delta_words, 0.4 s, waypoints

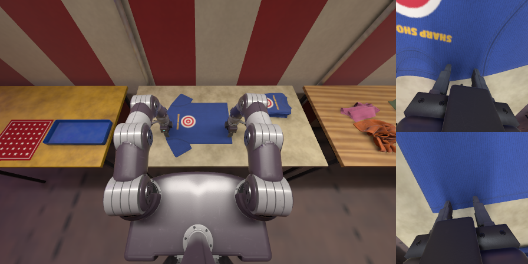R 220 893 507, 0 100 0, 1 0 100, 49. L -212 895 509, 0 100 -1, 0 -1 -100, 49. Base. Head 0 60. Camera 912, 0 87 50, 100 0 0

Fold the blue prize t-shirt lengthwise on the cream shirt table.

R down 3 L down 3 B500500500
